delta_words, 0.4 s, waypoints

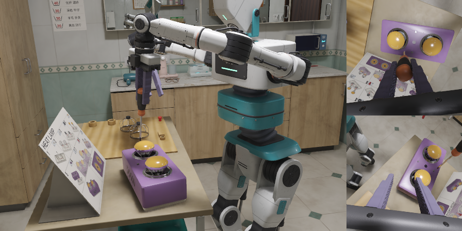R -89 319 1317, 28 82 -50, -75 -14 -65, 50. L -119 287 1114, -11 99 10, 60 15 -79, 31. Base. Camera 625, -1 30 95, 100 4 0

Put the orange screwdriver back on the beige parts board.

R right 0 L right 57 down 8 away 57 tipaway 11 tipleft 11 close 30 B500500500
